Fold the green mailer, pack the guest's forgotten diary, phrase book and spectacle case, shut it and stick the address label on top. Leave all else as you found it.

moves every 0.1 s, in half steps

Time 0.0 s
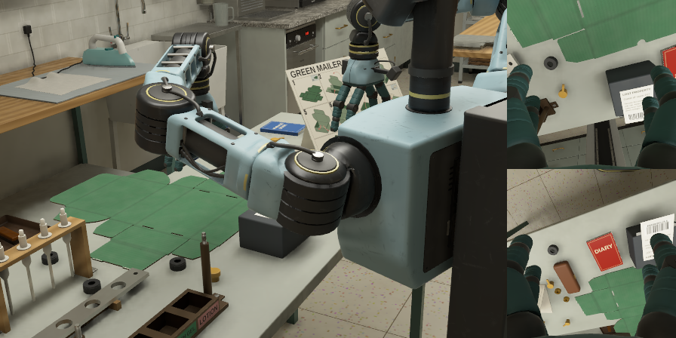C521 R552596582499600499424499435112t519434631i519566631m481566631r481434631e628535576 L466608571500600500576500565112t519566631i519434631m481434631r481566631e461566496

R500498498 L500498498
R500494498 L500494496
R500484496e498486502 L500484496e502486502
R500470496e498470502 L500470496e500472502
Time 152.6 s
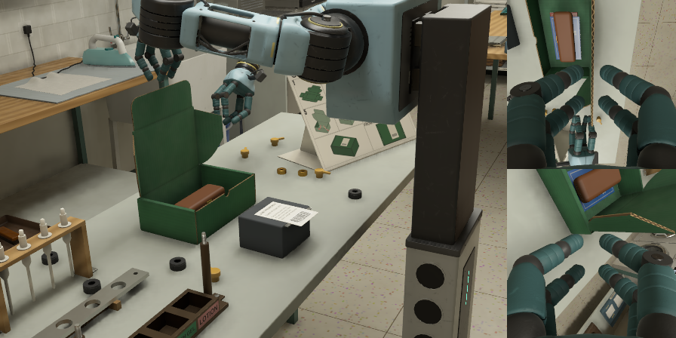C521 R477614657463571440434434464015t519485631i519515631m481516631r481485631e570550701 L442575616500600500415500553014t519515631i519485631m481485631r481515631e459534542

L502520498t500495500i500505500m500505500r500495500
L504530499t500495500i500505500m500505500r500495500
L504530497t500495500i500505500m500505500r500495500
L507524493t500495500i500505500m500505500r500495500
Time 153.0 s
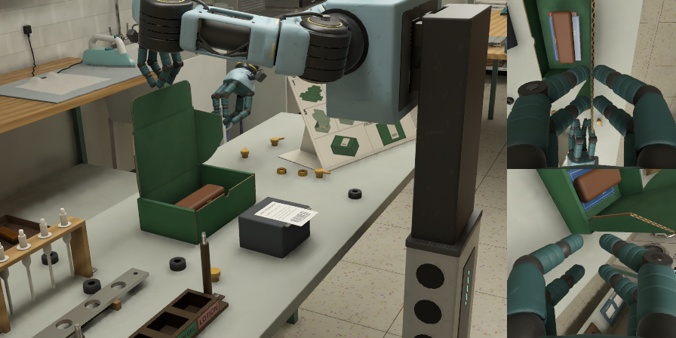C521 R477614657463571440434434464015t519485631i519516631m481516631r481485631e570550701 L443579617500600500415500553001t519508631i519491631m481491631r481509631e458536542

L513514490t500496500i500505500m500505500r500495500
L518506486t500496499i500506498m500505498r500494498
L522502485t500493497i500512494m500511495r500489495
L522504485t500495498i500509496m500508496r500492496
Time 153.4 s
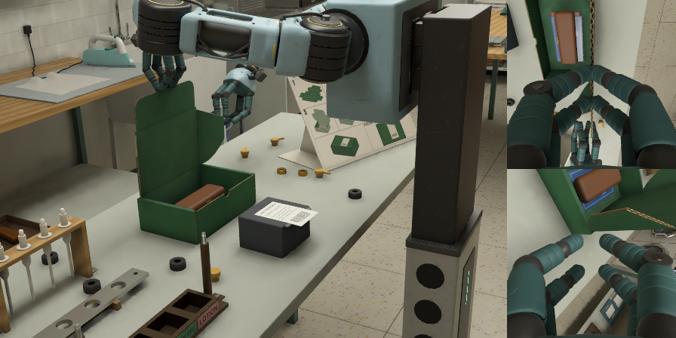C521 R477614657463571440434434464015t519485631i519515631m481516631r481485631e570550701 L445580615500600500415500553000t519504631i519494631m481493631r481506631e458536540

L522504485t500495498i500509496m500509496r500491496
L522506485
L524508485500498500500
L524510483500498502500
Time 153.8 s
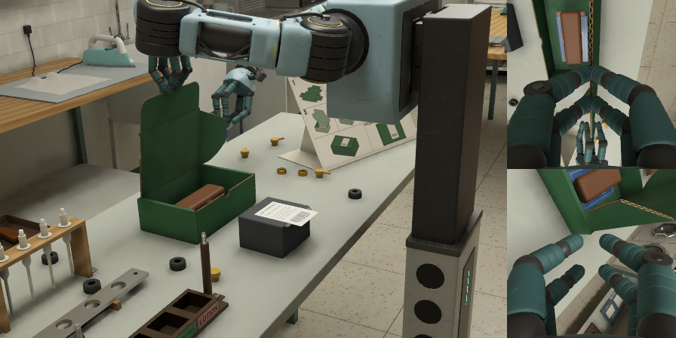C521 R477614657463571440434434464015t519485631i519515631m481516631r481485631e570550701 L449581613500600501415499553000t519504630i519495631m481495630r481504631e458536537

L529514479501500504500
L533518478503500506500
L537528474507500511500
R498500498 L540536473510500515500
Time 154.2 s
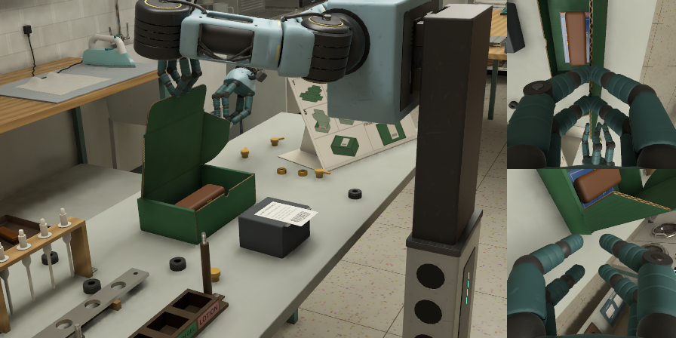C521 R477614657462571440434434464015t519485631i519515631m481516631r481485631e570550701 L454582609495600503415494552000t519503630i519494631m481494631r481504630e457537532

L542550471512500520500
L538562472513500524500
L531570478517500526500
L524570483519500529500
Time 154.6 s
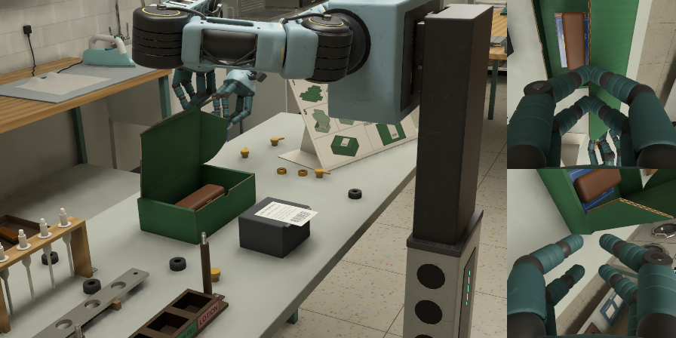C521 R477614657463571440434434464015t519485631i519515631m481516631r481485631e569551701 L461591605481598511417478551000t519503630i519495631m481495630r481503630e457540524

L516570488519500529500
R502496496500500500500 L504570497517500526500
L489566507512502520500
L476560513508502513500t500495498i500510495m500509496r500492496
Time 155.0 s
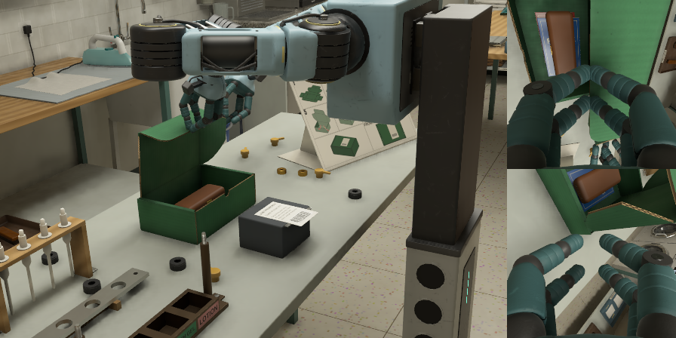C521 R477614657463571440434434464015t519485631i519515631m481516631r481485631e570550701 L462601605467592520421462548000t519504630i519494631m481494631r481504630e457545521

L474546515t500494497i500512494m500511495r500491496
L485532508t500493497i500514493m500513494r500489495
L511514489t500492496i500515492m500514493r500488494
L536498466500498500500i500517492m500515492r500486493
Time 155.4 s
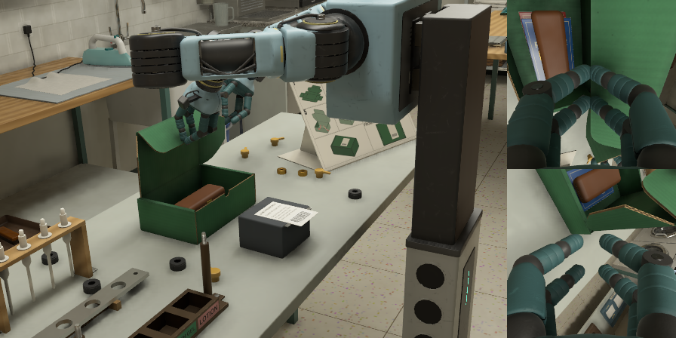C521 R476614657463571440434434464015t519485631i519515631m481516631r481485631e570550701 L459609607464591522423458548000t519504631i519493632m481493631r481504631e457548522

L544480441500494496500t500491495i500518491m500517491r500485492e509490457
L534470424503486490500t500490495m500518491r500484492e515484427
L501474411505472476500t500489494i500520489m500519490r500483490
L469482405506458465500t500488494i500521488m500520489r500482490
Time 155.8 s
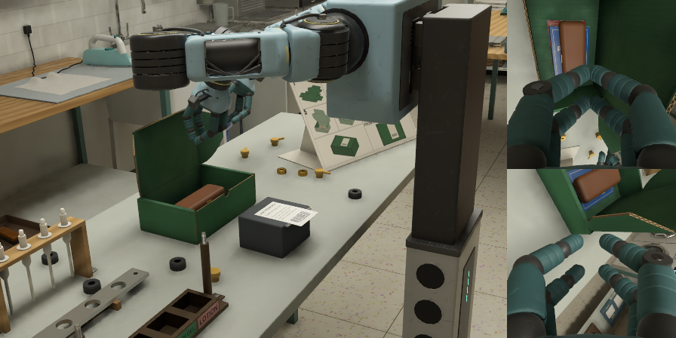C521 R476613657463571440434434464015t519485631i519516631m481516631r481485631e570550701 L464605595467592521418461541000t519504630i519493632m481494631r481504630e459546511

L445492405507446457500i500522488m500521489r500481489
L435496405508442453500t500487493i500523486m500522487r500480488
L435496407508440453500t500486493i500524486m500523487r500478488
L435498407508440453500t500485492i500525485m500524486r500477486
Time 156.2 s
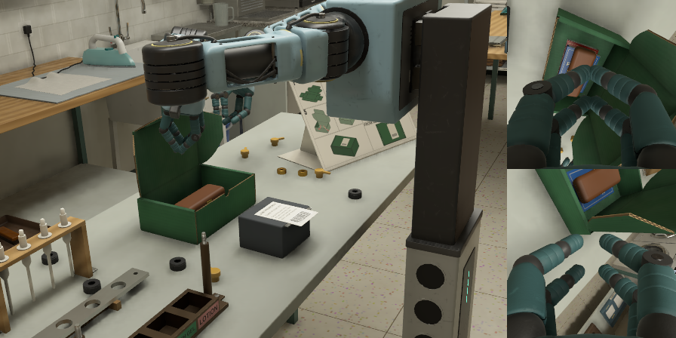C521 R476614657463571440434434464015t519485631i519515631m481516631r481485631e569550701 L454604579487597518402485509000t519504630i519494631m481494631r481504630e468547493

L435498409508440453500t500491495i500517491m500516491r500486492
L436500415508440453500t500498499i500507497m500506497r500496498
L443504437508440453500t500500499i500505498m500504498r500498499
L451508460508440453500i500504497m500503497r500498498
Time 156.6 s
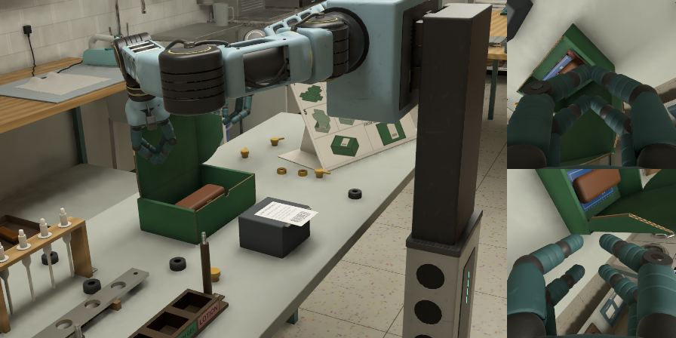C521 R476613657463571440434434464015t519485631i519515631m481516631r481485631e569550701 L443605564509597522405515473000t519505631i519493632m481493631r481505631e474548484

R502500500 L458512481508440455500t500499499m500504498
L461514491506440454500m500504498
L464516498508442455500i500504498
L464516498508440453500
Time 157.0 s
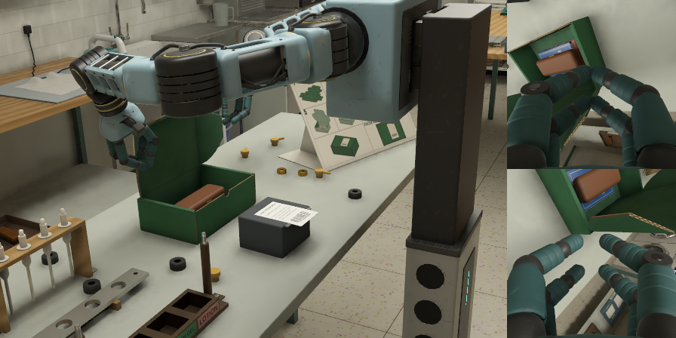C521 R476614657463571440434434464015t519485631i519516631m481516631r481485631e569550701 L436607562526591533428541444000t519506630i519493631m481493631r481506630e473550487

L466518498508440455500
L466518498508440455500
L466518498510442455500e486510518
L464518501509442457500
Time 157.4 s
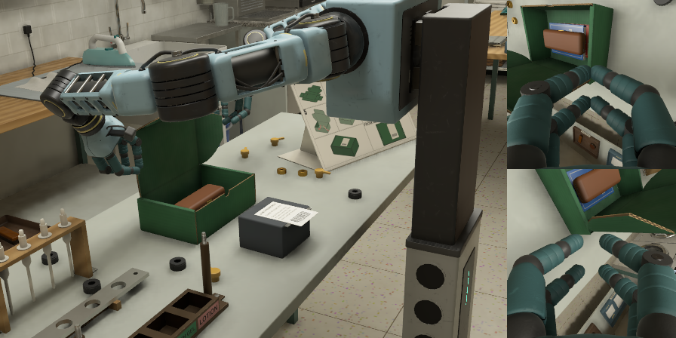C521 R476614657463571440434434464015t519485631i519516631m481516631r481485631e570550701 L430610562536580549467560427000t519506630i519493631m481493631r481506630e470552490

L456520517506452465500
L449522534505466474500
L462516533502480484500
hold
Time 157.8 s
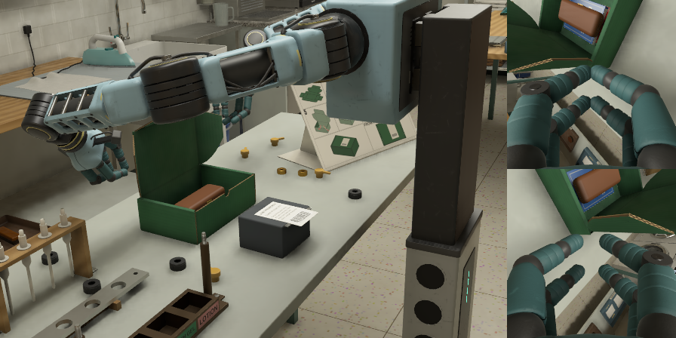C521 R476614657463571440434435464015t519485631i519515631m481516631r481485631e570550701 L421613567537571560496566425000t519506630i519493631m481493631r481506630e466555497

hold
hold
hold
hold
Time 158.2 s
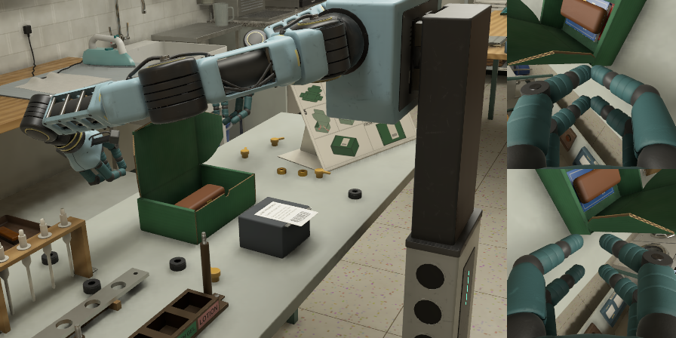C521 R476614657463571440434434464015t519485631i519515631m481516631r481485631e570550701 L421614567537571560498566424000t519506630i519493631m481493631r481506630e465555498

L502500500
L502500502
L504500502
Lt500499499
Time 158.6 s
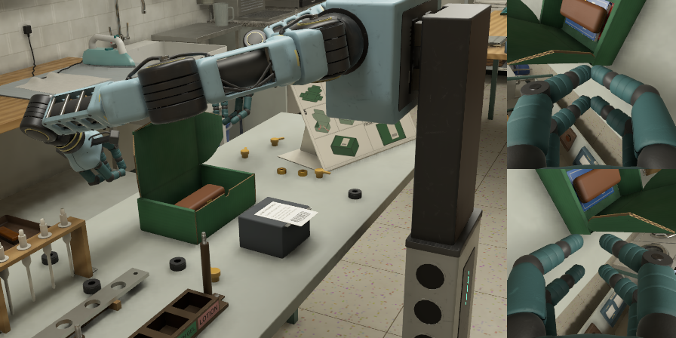C521 R476614657463571440434434464015t519485631i519515631m481516631r481485631e570550701 L421614568537571560498565424000t519506630i519493631m481493631r481506630e465555498

hold
hold
hold
Lt500517501i500493500m500491499r500510500
Li500494500m500489501r500509500
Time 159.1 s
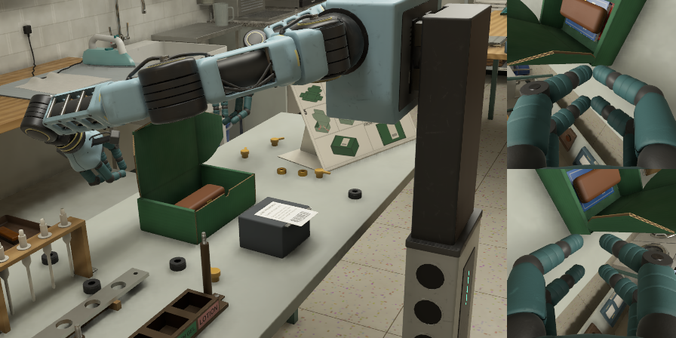C521 R476614657463571440434434464015t519485631i519516631m481516631r481485631e570550701 L421614568537571560498565424006t519513630i519491630m481490630r481509630e465555498

Lt500517501m500483504r500509500
Lt500514501i500498501m500484504r500511501
Lt500509500m500484502r500511501
Lm500484501r500511501
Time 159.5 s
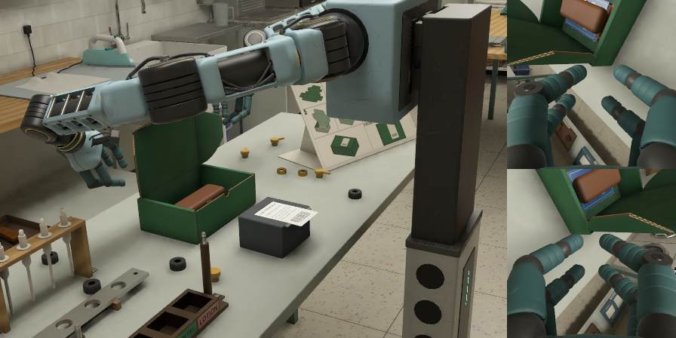C521 R476614657463571440434434464015t519485631i519516631m481516631r481485631e570550701 L421614568537571560498565424026t519530631i519488631m481472634r481521631e465555498

Li500501500m500484501r500511501
Lm500484500r500508500
Lt500499500m500484499r500505500
Li500501500m500484498
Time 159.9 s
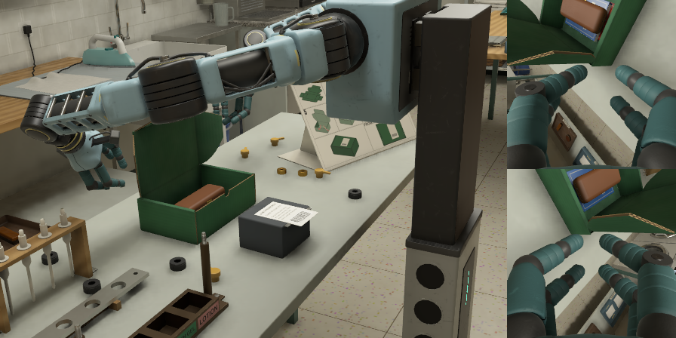C521 R476614657463571440434434464015t519485631i519515631m481516631r481485631e570550701 L421614568537571560498565424026t519531631i519488631m481454634r481529631e465555498

Lm500487498
Lm500490499
Lm500493499
Lm500494499
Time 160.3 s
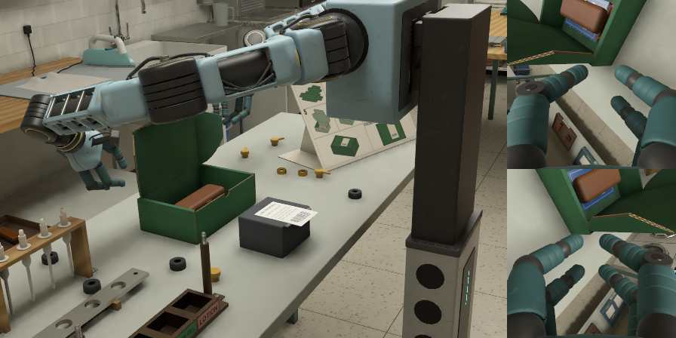C521 R476614657463571440434434464015t519485631i519515631m481516631r481485631e570550701 L421614568537571560498565424025t519530631i519489631m481442633r481530631e465555498

Lm500494499
Lm500495499
Lm500495499
Lm500496499
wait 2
Rt500486500i500495500m500509500r500491500
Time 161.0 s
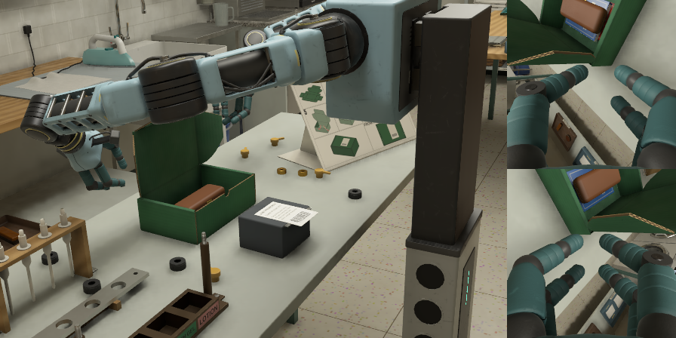C521 R476614657463571440434434464015t519485631i519515631m481516631r481485631e570550701 L421614568537571560498565424025t519530631i519489631m481435631r481530631e465555498

Rm500515503 Lm500499500
Ri500496500m500515503r500491500
Rm500515502r500491500
Rm500516501
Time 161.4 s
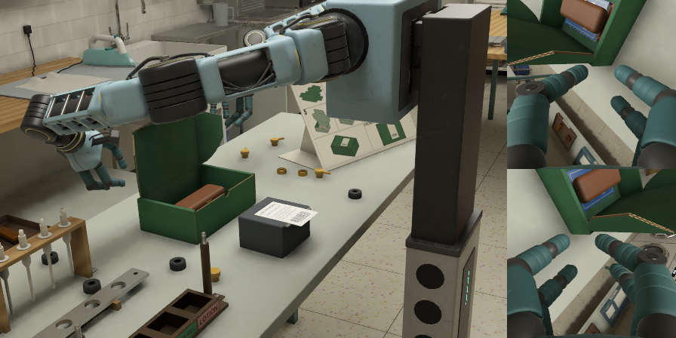C521 R476614657463571440434434464024t519471631i519511631m481530634r481475631e570550701 L421614568537571560498565424025t519530631i519489631m481434631r481530631e465555498

Rm500516500
Rm500516499
Rm500515499
Rm500512499
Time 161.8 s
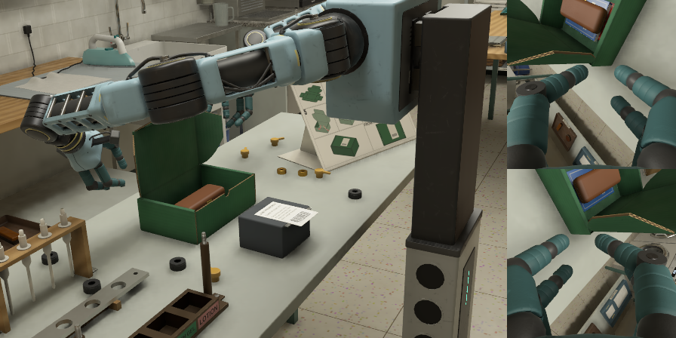C521 R476614657463571440434434464024t519471631i519511631m481548634r481471631e570550701 L421614568537571560498565424025t519530631i519489631m481434631r481530631e465555498

Rm500509499
Rm500508499
Rm500507499
Rm500506499
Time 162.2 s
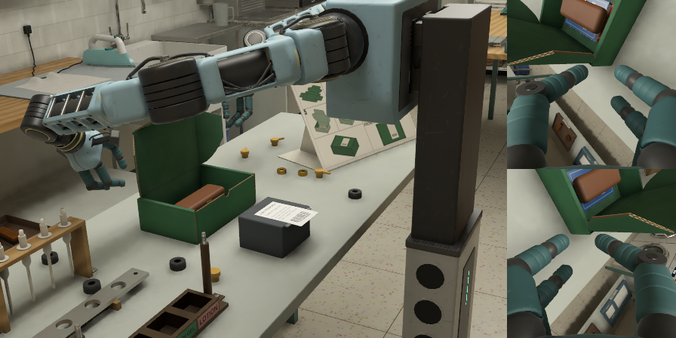C521 R476614657463571440434434464024t519471631i519511631m481558633r481471631e570550701 L421614568537571560498565424025t519530631i519489631m481434631r481530631e465555498

Rm500506499
Rm500506499
R504500500m500505499
hold
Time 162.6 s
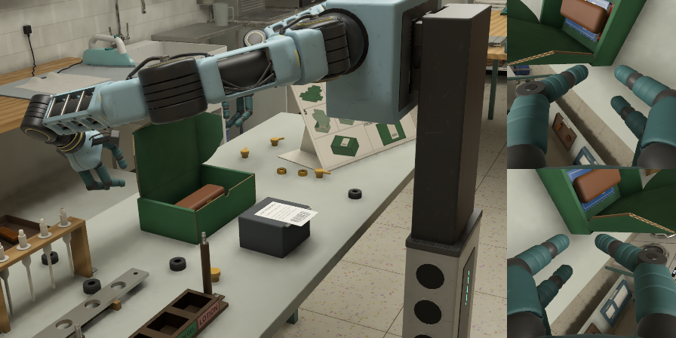C521 R476614657463571440434434464024t519471631i519511631m481565631r481471631e570550701 L421614568537571560498565424025t519530631i519489631m481434631r481530631e465555498

R504500502
L504496500
R504498500
hold
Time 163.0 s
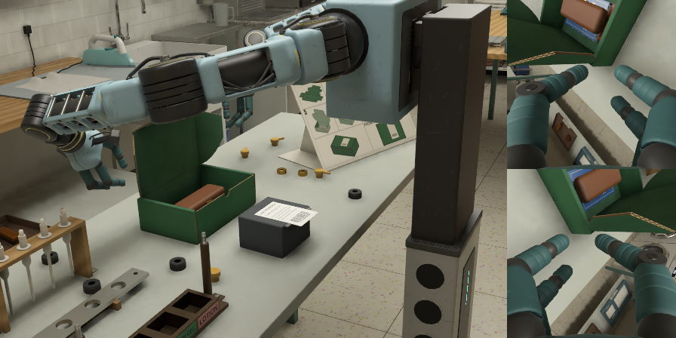C521 R477614657463571440434434464024t519471631i519511631m481566631r481471631e570550701 L421614568537571560498565424025t519530631i519489631m481434631r481530631e465555498

hold
R490500483 L508500519500502500500
R480502465500502500500 L515502538
R474502450 L524502551
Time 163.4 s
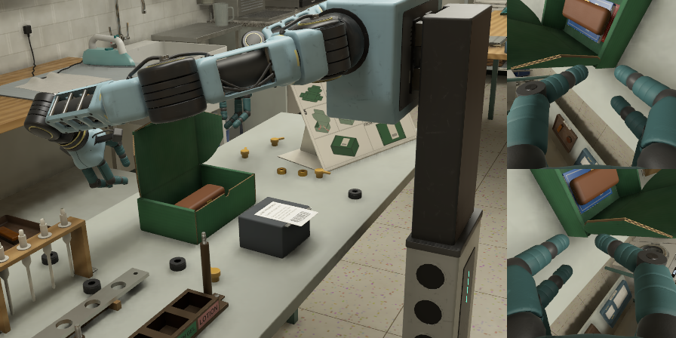C521 R474614654463571440433435464024t519471631i519511631m481566631r481471631e568550700 L422614572538571560497565424025t519530631i519489631m481434631r481530631e465555499

R476500449 L530500548502502502500
R483498445 L539498543
R487498446 L544498538
R493498447 L548498534500500500500
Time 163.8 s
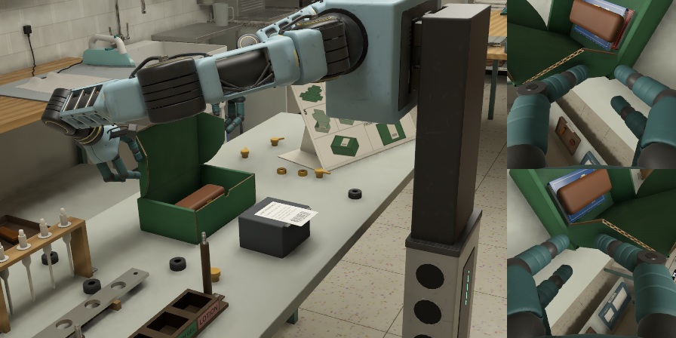C521 R471614645462571440433435464023t519471631i519510631m481566631r481471631e562550699 L428614579537571560496566425023t519530631i519491631m481434631r481530631e465555498

R496500449i500501500e471490490 L547500530i500498500
R510506455i500503501 L546504516i500496501
R523512461i500505502 L546510502i500494501
R536518466i500507502 L548516488i500491502
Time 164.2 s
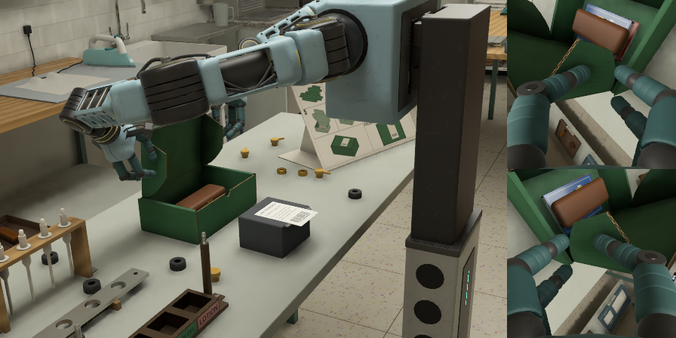C521 R472616637462571441433435464023t519471631i519510631m481566631r481471631e559549698 L436615582537571560496566425023t519530631i519491630m481434631r481530631e466555496

R542524471i500508503 L549520482i500489503
R541530475i500507502 L545526477i500489503
R537536476 L541532479i500493503
R533542480i500502501m500499500 L535540480i500498502
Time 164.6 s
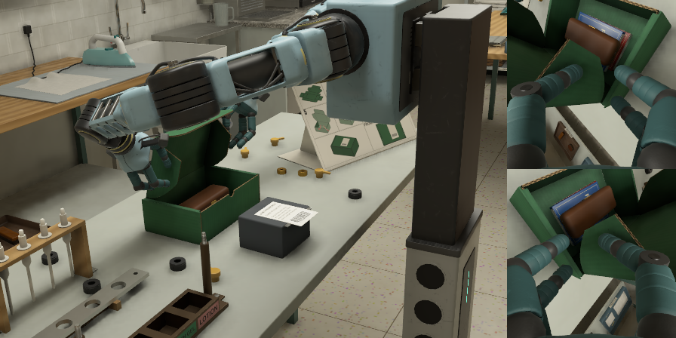C521 R479621633462571440433434465028t519471631i519515632m481568631r481471631e561549699 L443620578537571560496566425031t519530631i519483632m481434631r481530631e470555491

R531546482i500498499m500498500 L532544482i500504501
R526550483i500495499m500496501e494518497 L528548485i500505500
R524550485i500493497m500493502e489518495 L524548487
R518550488i500493498m500490504e489520495 L519552490
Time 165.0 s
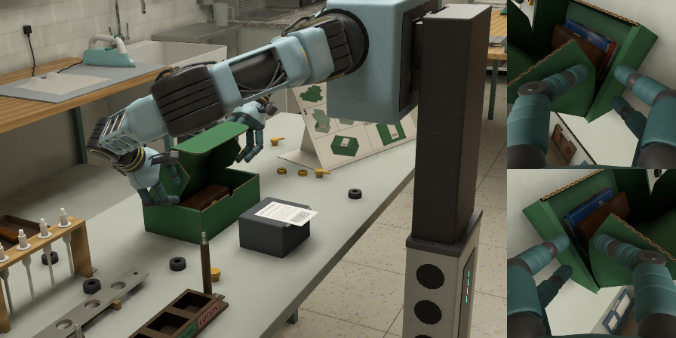C521 R483629630462571440433434465022t519471631i519508630m481569630r481471631e561552698 L448629575538571560496566425024t519530631i519489632m481434631r481530631e472557489

R513544494i500496498m500488505e491520495 L515550492i500501501m500501500
R508530497e491516495 L511536495i500501501
Re494506497 Li500502501
Lm500503501
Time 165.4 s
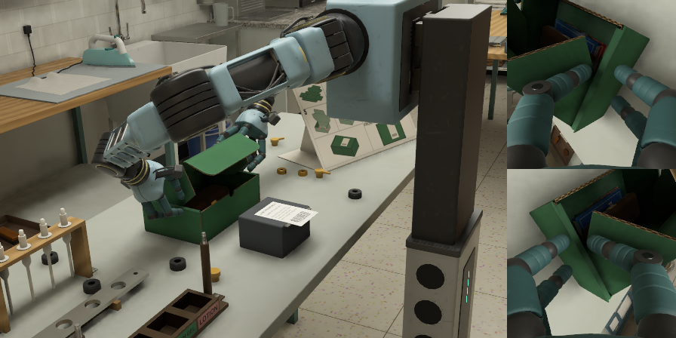C521 R484634629462571440434434465017t519471631i519504628m481566631r481471631e560555698 L449634574538571560496566425021t519530631i519493632m481433630r481530631e472559489

R502502500 Lm500504502
Lm500505502
L500494498m500504502
L488474484i500499500m500501500
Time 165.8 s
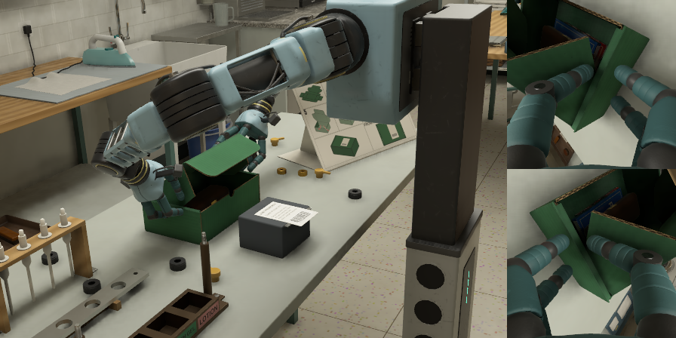C521 R484634629462571440434434464017t519471631i519503628m481566632r481471631e560555698 L449634574538571560496566425019t519530631i519494632m481435631r481530631e472559489

L474450468t500501500i500498500m500498499r500501500
L467422458500502502500t500507500i500491500m500498499r500507500
L471408454500508504500t500513500i500475499r500513500
L491410475499526512500i500465499
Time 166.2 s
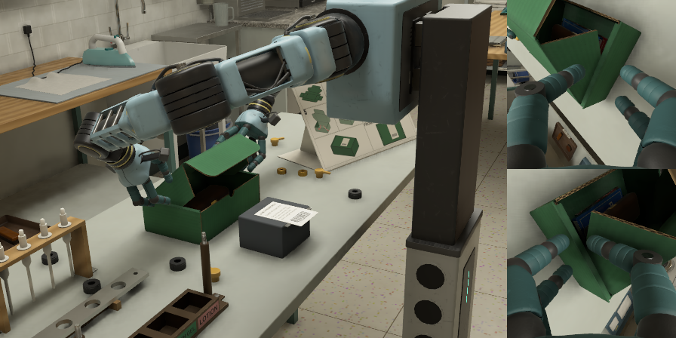C521 R484634629462571440434434464017t519471631i519503628m481566632r481471631e560555698 L443621567538571559493565425041t519538631i519481632m481434631r481537631e474555485

L514422502500544520500
L533434526499560528500e479478520
L541440539498566532500m500503500e474480529
L545444542498568534500m500506500
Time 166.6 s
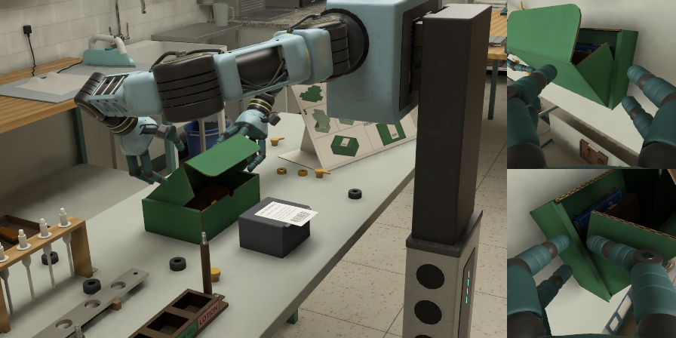C521 R484634629462571440434434465017t519471631i519503628m481565632r481471631e560555698 L448610570543579544458561433069t519543631i519458631m481435631r481542631e472552487

L547450542498570534500m500508500
L547466540498570534500m500509500
L545482542500570534500m500509500
L547498542500568534500m500510500
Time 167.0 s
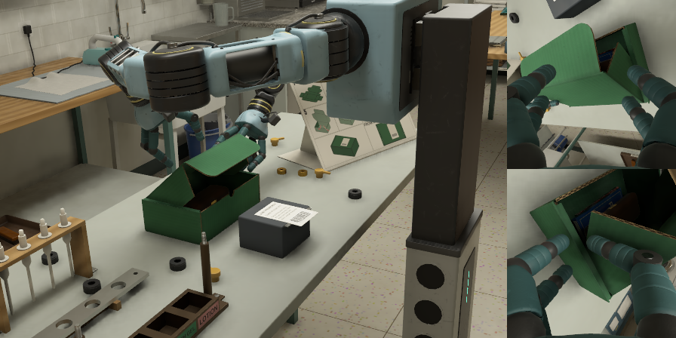C521 R484634630462571440434434464017t519471631i519503628m481566632r481471631e560555698 L456605577540588525422547458069t519543631i519457631m481445631r481542631e468550493

L547506542500568534500m500510500
L549508542498568534500m500510500
L549508542498570534500
L549510542498570536500e470490561
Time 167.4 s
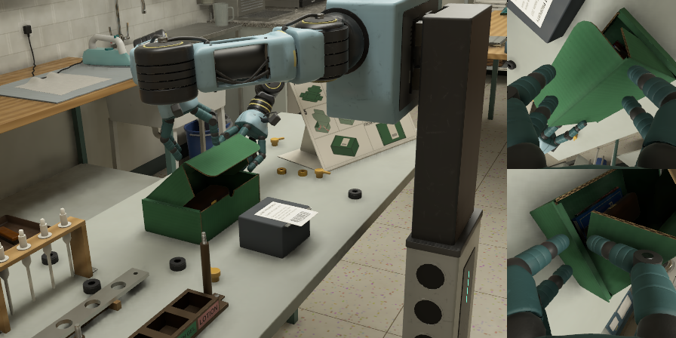C521 R484634630462571440434434464017t519471631i519503628m481566632r481471631e560555698 L464606584528596510404529495069t519543631i519457631m481455631r481543631e463549502

L549510540500568534500e476488560
L549510540500568534500e478488562
L550510538500568534500m500501500e481486568
L544518536498562532500e482494562
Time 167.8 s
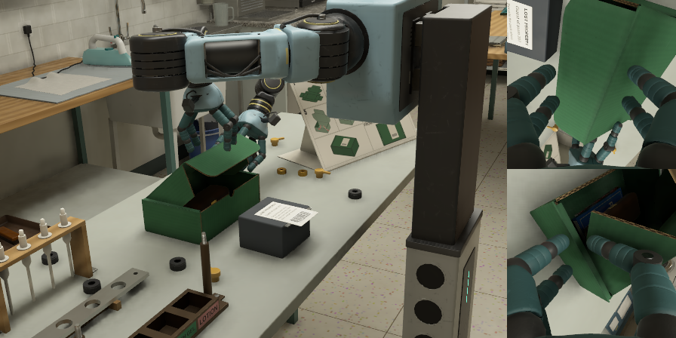C521 R484634630462571440434434464017t519471631i519503628m481566632r481471631e560555698 L472609591509600501407508535069t519543631i519457631m481456631r481543631e459547513

L534528531499552526500e487504555
L519546523502532518500e491514537
L502560514504516513500
L489560511508504513500
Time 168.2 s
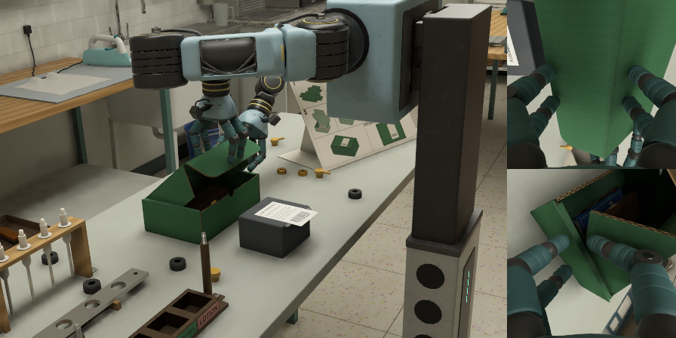C521 R484634630462571440434434464017t519471631i519503628m481564632r481471631e560555698 L474617595498600501415498552070t519543631i519457631m481457631r481543631e457548521

L485548508510500515500
L489532505508500513500
Ri500513505m500507497
Ri500515505m500509496
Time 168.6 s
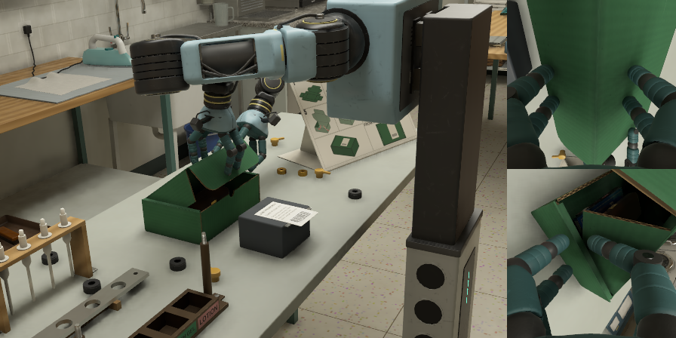C521 R484634630462571440433435464019t519471631i519506629m481563633r481471631e560555698 L472622597491599505415490552071t519543631i519456631m481456631r481543631e457551521

Rm500509496 Li500502500
Ri500515504m500504498 Lm500502500
Ri500514504m500499501
Ri500511503 Li500503499
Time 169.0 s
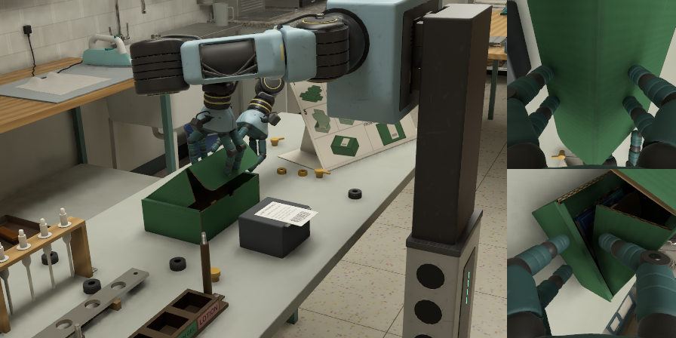C521 R484635630462571440433435464029t519471631i519516632m481568630r481471631e560555698 L472622597491599506415489552071t519543631i519456631m481456631r481543631e457551521

Ri500506502m500497501
Ri500500501 Li500503500
Rt500496500i500503501m500495501r500496500
R505486509i500521498m500467500 L500502500502500502500t500493500i500511500m500511500r500490500
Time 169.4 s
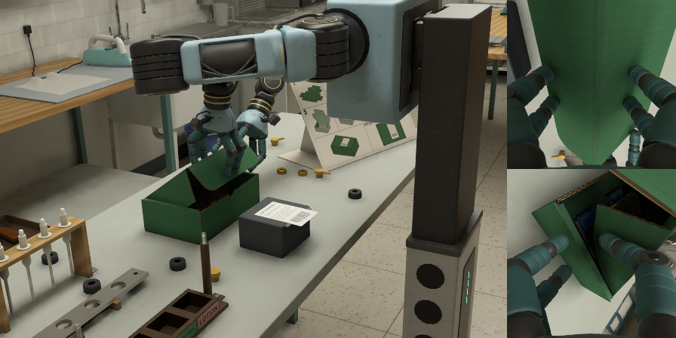C521 R484634630462571440433435464030t519469631i519515633m481564632r481469631e560555698 L472622597491599506415489552070t519543631i519457631m481457631r481543631e457551521

R511468526i500526497 L498504500503500506500m500510500
R523442545i500527496m500475499 L498506502505500509500
R537422557i500524496m500480497 L498506500507498511500t500496500i500506500m500505500r500493500
R540424551i500519497m500490498 L498506500508498513500i500504500
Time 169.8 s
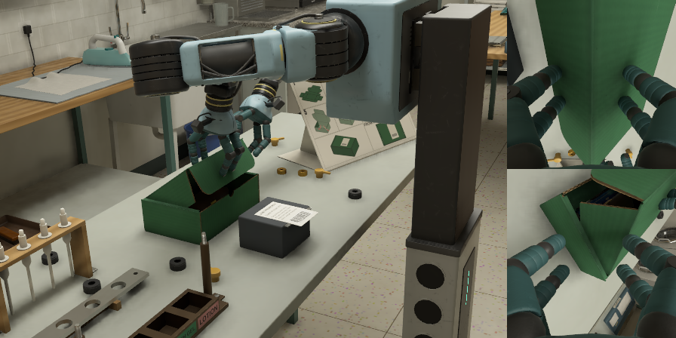C521 R488624638462571441433434465058t519467631i519541629m481534631r481467631e569552700 L471623597485598509416482551058t519538631i519464631m481463631r481538631e457551521

R532446536i500502501m500497500 L496506500508500513500
R518472518i500492503 L496508500508500515500
Ri500489503m500502501 L494508501510500515500
L496506501508500515500i500503500m500503500
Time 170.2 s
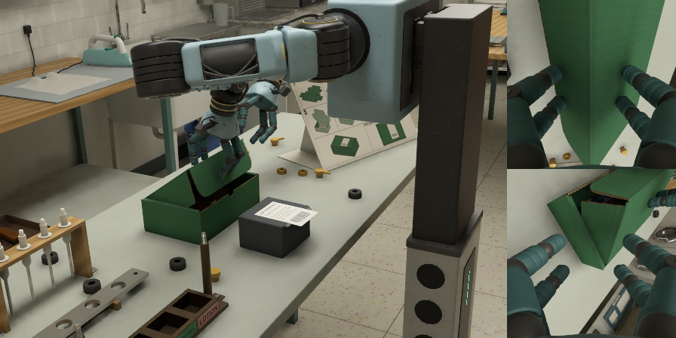C521 R491619641462571440433434465054t519467631i519537631m481533631r481467631e577550702 L470624598476596515418472550056t519536631i519465631m481464631r481535631e457552520

R500498500 L496506501508500513500
Ri500498500 L500508498507500511500m500502500
L502512496508498513500t500493499i500509499m500509499r500492499
Ri500499500 L502510496i500509499
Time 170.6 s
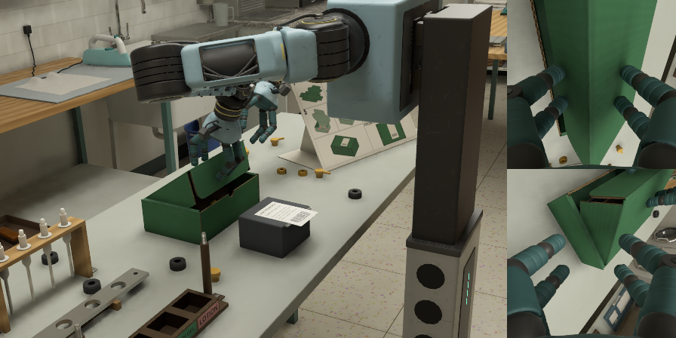C521 R491619641462571440433435465051t519467631i519534631m481533631r481467631e577550702 L470625598469593519420464549049t519533631i519468630m481468631r481533631e457553520

hold
hold
Lt500497500m500504499
L502500498
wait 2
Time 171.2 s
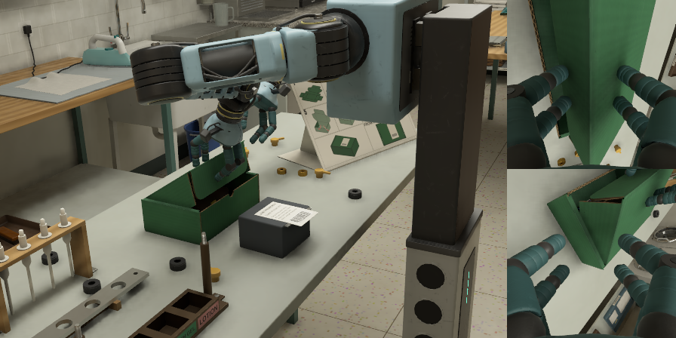C521 R491619641462571440433435465051t519467631i519534631m481533631r481467631e577550702 L470625598468593520421462548046t519532630i519470630m481470630r481532631e458554520

hold
hold
R500500498 L496496498497500496500
R499500496 L492494497495500491500t500498500i500503500m500502500r500495500
L495500495499500496500t500499500i500501500m500501500r500497500
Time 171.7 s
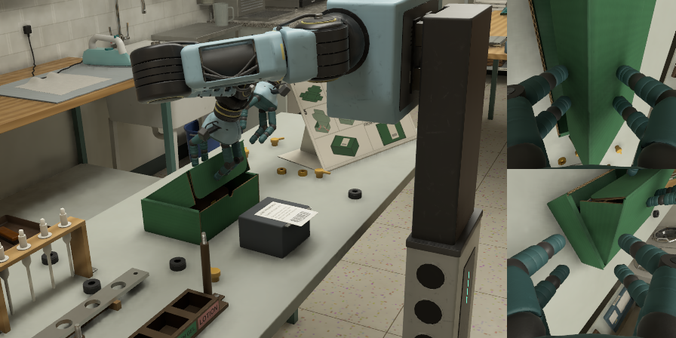C521 R491619641462571440433435465051t519467631i519534631m481533631r481467631e577550702 L470624598470594518420465549046t519531630i519470631m481470631r481531631e458553520

L501510492503500504500t500501500m500499500r500499500
L507520491508500515500i500499500m500499500r500501500
L509526489510500519500t500502500m500498500
L511528491513500522500i500499500r500501500
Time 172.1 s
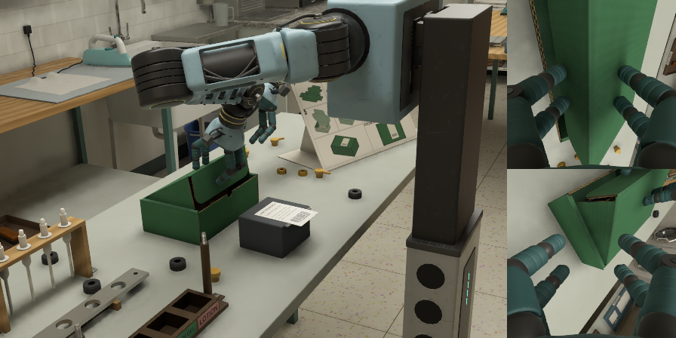C521 R491619641462571440433435465051t519467631i519534631m481533631r481467631e576550702 L470627597463590522423457547049t519533630i519468631m481467631r481533631e458555519

L511528493512500520500
L507518495510498513500m500499500r500501500
L502510496505498507500
L500504498t500499500i500502500m500501500r500498500
